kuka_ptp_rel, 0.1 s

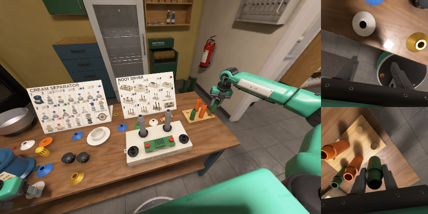R joints 83 73 -84 93 -92 89 -130, 565 -519 148, 1 0 -100, -50 -87 -1, 33. L joints 106 101 -118 135 79 -83 44, 327 451 96, 0 0 -100, 17 -99 0, 74. Torso joints 548. Base. Head -15 42. Camera 134 -22 616, 72 -19 -67, -26 -97 0

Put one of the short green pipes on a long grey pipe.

R: PTP_REL {A1 1.29, A2 0.18, A3 1.13, A4 3.32, A5 0.94, A6 2.32, A7 3.17}
R: GRIP(24.4)
